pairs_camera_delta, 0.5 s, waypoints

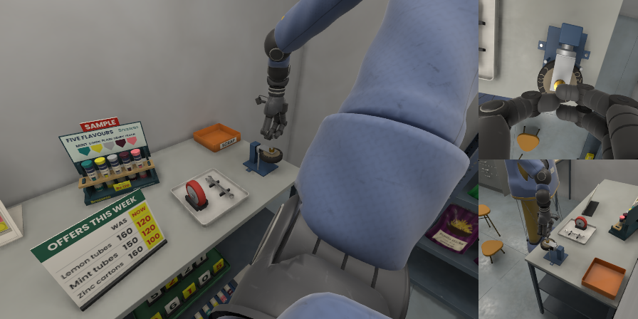R 137 -92 847, 0 83 56, 63 -44 64, 0, tips 0 -9 158, 15 6 160, -15 8 159. Base. Head -62 34. Camera 579, 0 -83 -56

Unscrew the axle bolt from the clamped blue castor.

position x=-1 y=+6 z=+4 rotation rx=+0.0 ry=+25.0 rz=+17.1 grip=+17 thumb thumb_x=+0 thumb_y=-11 thumb_z=+1 index index_x=+0 index_y=+14 index_z=+1 middle middle_x=+0 middle_y=+12 middle_z=+2 | head pan=+0.1 tilt=+0.0
